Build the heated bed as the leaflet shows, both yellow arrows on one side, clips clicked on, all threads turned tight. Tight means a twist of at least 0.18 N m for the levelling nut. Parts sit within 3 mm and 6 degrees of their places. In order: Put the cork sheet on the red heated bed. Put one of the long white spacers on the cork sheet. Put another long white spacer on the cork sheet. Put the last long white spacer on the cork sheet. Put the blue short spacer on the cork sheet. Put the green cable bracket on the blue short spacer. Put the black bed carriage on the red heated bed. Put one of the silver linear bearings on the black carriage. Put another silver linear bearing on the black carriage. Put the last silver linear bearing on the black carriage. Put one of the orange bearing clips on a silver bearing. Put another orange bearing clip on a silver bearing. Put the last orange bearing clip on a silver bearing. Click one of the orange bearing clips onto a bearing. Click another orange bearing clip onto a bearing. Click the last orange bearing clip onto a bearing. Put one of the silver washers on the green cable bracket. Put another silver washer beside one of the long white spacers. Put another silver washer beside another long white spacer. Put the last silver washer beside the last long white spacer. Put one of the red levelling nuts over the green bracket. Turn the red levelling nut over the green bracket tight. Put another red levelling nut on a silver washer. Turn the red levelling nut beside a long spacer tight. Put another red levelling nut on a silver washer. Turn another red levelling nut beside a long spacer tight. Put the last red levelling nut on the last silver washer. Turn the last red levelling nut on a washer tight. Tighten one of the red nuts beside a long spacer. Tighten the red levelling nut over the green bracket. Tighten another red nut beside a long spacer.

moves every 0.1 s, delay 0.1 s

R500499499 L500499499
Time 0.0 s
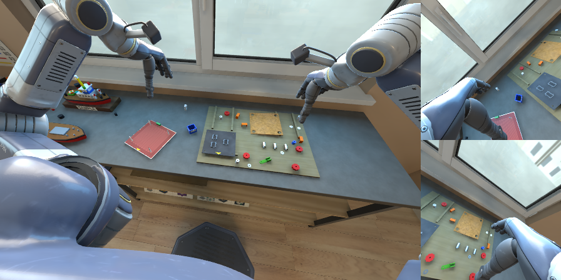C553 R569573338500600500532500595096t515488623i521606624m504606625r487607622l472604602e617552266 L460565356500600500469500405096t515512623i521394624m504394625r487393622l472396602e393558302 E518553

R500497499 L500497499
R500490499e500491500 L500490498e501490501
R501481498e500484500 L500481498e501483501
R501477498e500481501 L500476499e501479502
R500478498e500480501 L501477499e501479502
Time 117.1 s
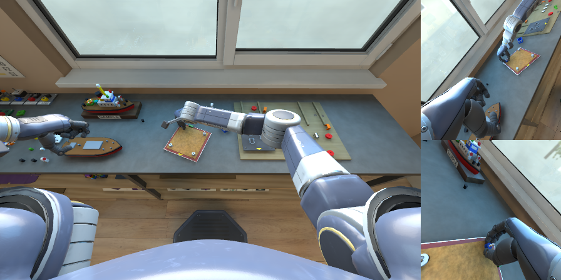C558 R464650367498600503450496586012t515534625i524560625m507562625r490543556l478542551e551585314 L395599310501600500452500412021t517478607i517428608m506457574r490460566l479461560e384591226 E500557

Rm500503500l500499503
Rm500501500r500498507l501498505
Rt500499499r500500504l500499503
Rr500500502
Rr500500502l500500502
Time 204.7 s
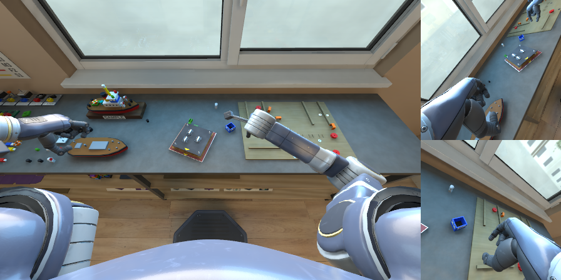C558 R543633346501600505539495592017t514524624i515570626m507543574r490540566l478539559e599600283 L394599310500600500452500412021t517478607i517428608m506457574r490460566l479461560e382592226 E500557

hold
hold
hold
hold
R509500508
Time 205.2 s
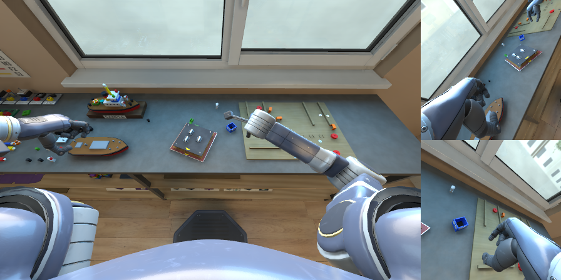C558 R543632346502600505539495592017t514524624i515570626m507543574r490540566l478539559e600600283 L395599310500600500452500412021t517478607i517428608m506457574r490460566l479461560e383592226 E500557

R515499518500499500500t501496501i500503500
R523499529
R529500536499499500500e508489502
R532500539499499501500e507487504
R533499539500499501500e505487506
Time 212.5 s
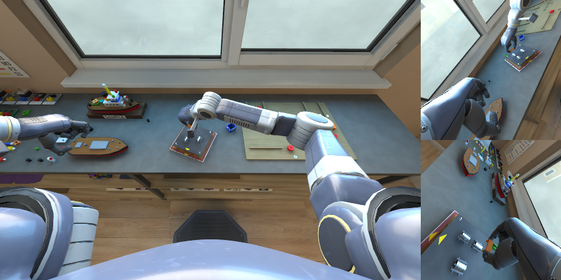C558 R475636356508598521409499542013t515528624i515567625m507545562r490543556l478542551e571585312 L395599310501600500452500412021t517478607i517428608m506457574r490460566l479461560e384592226 E500557

R501510499
R502503499500499500500
hold
hold
hold
hold
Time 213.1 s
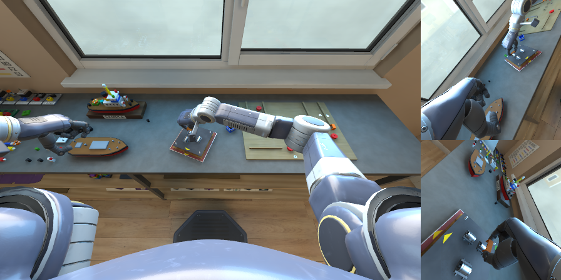C558 R475641356507597521408498538013t515528624i515567625m507545562r490543556l478542551e570588311 L395599310501600500452500412021t517478607i517428608m506457574r490460566l479461560e384592226 E500557

R501498499
R502498500
hold
R501499499
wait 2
R501501498
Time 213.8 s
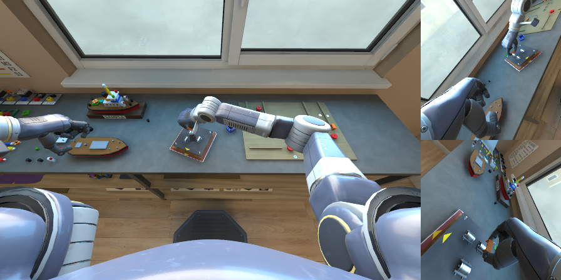C558 R475640356507597521408498538013t515528624i515567625m507545562r490543556l478542551e570587311 L395599310501600500452500412021t517478607i517428608m506457574r490460566l479461560e384592226 E500557

R501502498501501500500
R501503498
R501503499
R501503499
R501503499
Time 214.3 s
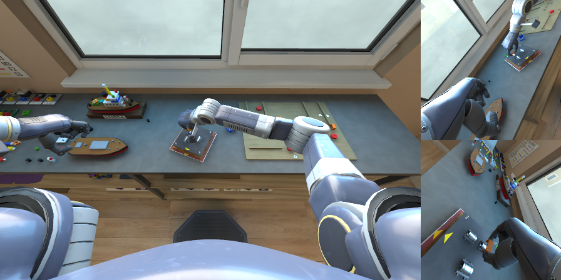C558 R475642355507597522408498539013t515528624i515567625m507545562r490543556l478542551e570588310 L395599310501600500452500412021t517478607i517428608m506457574r490460566l479461560e384592226 E500557

R501504499
R501505499
hold
R501501498
R500500498
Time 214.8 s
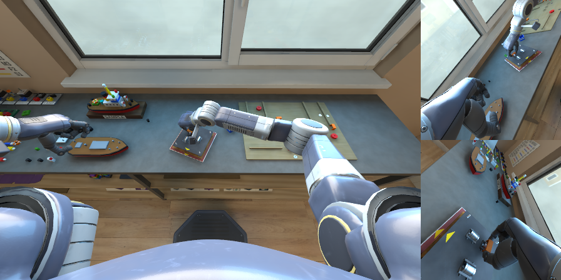C558 R475644355507597522408498539013t515528624i515567625m507545562r490543556l478542551e570590310 L395599310501600500452500412021t517478607i517428608m506457574r490460566l479461560e384592226 E500557

R500500498499500501500
R501499499495502503500e500498501
R502499501490503505500
R502500502489499504500
R502500501491495504500
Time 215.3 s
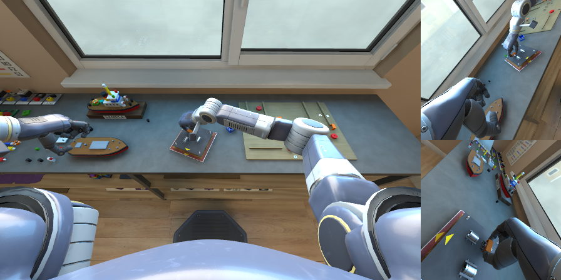C558 R475644355503599512409498541013t515528624i515567625m507545562r490543556l478542551e570589310 L395599310501600500452500412021t517478607i517428608m506457574r490460566l479461560e384592226 E500557

R502500501493498504500
R502500500494503503500
R501500500496502501500
hold
R501499499500499500500
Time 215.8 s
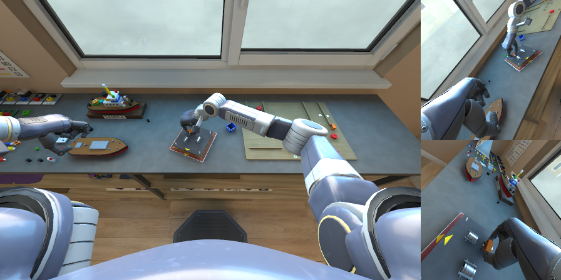C558 R475645356498600501408498540013t515528624i515567625m507545562r490543556l478542551e569590309 L395599310501600500452500412021t517478607i517428608m506457574r490460566l479461560e384592226 E500557

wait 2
Rt501508498i501492498
Rt500503500i500497500
Rt500499500i500501500
Rt500498500i500502500
Rt500497500i500503500
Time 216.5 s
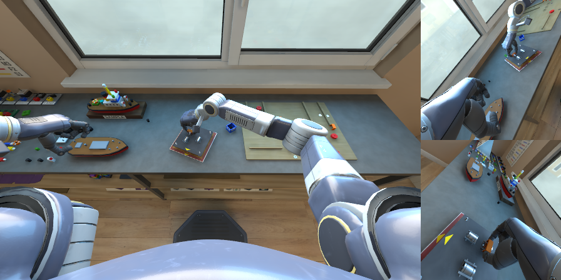C558 R475645356498600501408498539014t515527625i515568626m507545562r490543556l478542551e569590310 L395599310501600500452500412021t517478607i517428608m506457574r490460566l479461560e384592226 E500557

Rt500496500i500504500
Rt500495500m500499505r500498504l501498502
Rm500498507l500499503
Rm499499508r500498507l501498506
Rm499500506r500500504
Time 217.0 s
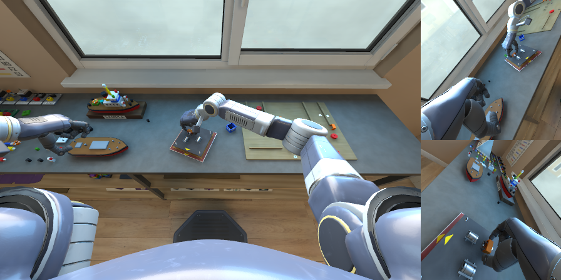C558 R475645356499600501408498539021t514521624i515573626m507543568r490541559l478540554e569590310 L395599310501600500452500412021t517478607i517428608m506457574r490460566l479461560e384592226 E500557

Rm500500505r500500504l500500503
Rm500500502l500500502
Rm500500502r500500502l500500502
hold
Rr500499501
R501497499r500499501
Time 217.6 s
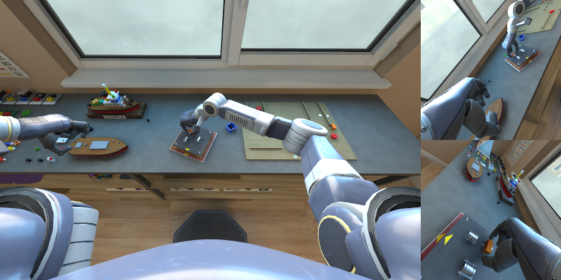C558 R475645356499600501408498539022t514521624i515573626m506543574r490541565l478539559e569590310 L395599310501600500452500412021t517478607i517428608m506457574r490460566l479461560e384592226 E500557

R501488499
R501478499
R501473499e503486506
R501473499e503485506
R501482499
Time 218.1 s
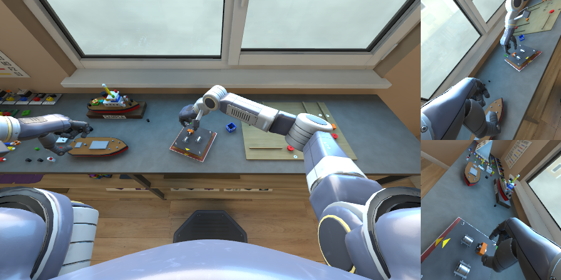C558 R475634356499600501408498539022t514521624i515573626m506543574r490540566l478539559e571585312 L395599310501600500452500412021t517478607i517428608m506457574r490460566l479461560e384592226 E500557

hold
hold
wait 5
B501498500
B503488500
R501500499 B507475500
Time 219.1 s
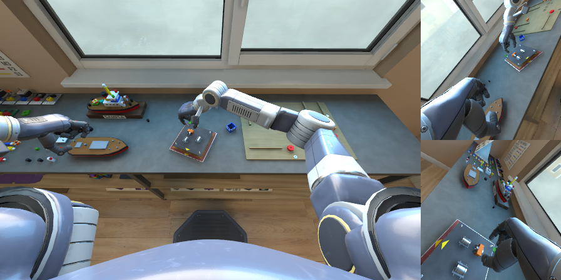C558 R476632356499600501408498539022t514521624i515573626m506543574r490540566l478539559e572584312 L395599310501600500452500412021t517478607i517428608m506457574r490460566l479461560e386592226 E500557

B511462500
B514452499
B515444499
B516441499
B516442500
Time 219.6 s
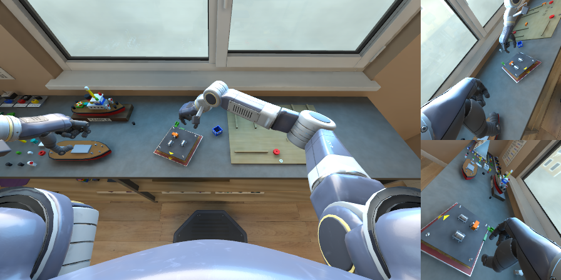C558 R476633356498600501408498539022t514521624i515573626m506543574r490540566l478539559e574584312 L395599310500600500452500412021t517478607i517428608m506457574r490460566l479461560e387591227 E500557

B515446500
B513452500
B511461499
B508472499
B504485500
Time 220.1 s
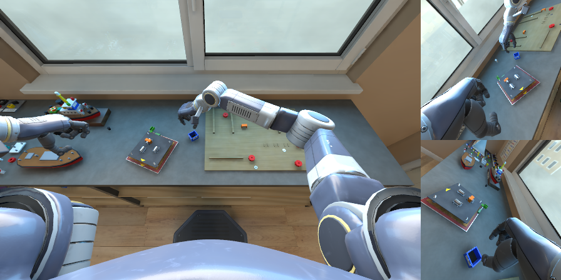C558 R475633355498600501408498539022t514521624i515573626m506543574r490540566l478539559e569584312 L394599310500600500452500412021t517478607i517428608m506457574r490460566l479461560e383592225 E500557

hold
hold
hold
hold
hold
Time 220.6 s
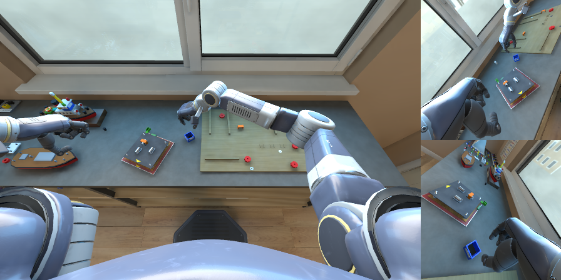C558 R475632356499600501408498539022t514521624i515573626m506543574r490540566l478539559e571584312 L395599310501600500452500412021t517478607i517428608m506457574r490460566l479461560e385592226 E500557

hold
hold
R500499498
hold
hold
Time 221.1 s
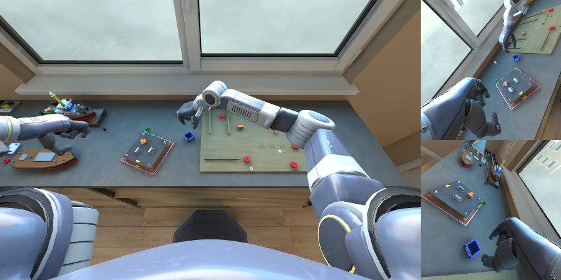C558 R475633356498600501408498539022t514521624i515573626m506543574r490540566l478539559e570584312 L395599310500600500452500412021t517478607i517428608m506457574r490460566l479461560e384592226 E500557

R512499501500496500500
R524499504500492500500
R537500507500491500500
R545500508500490501500
R549499508500490501500e524503489
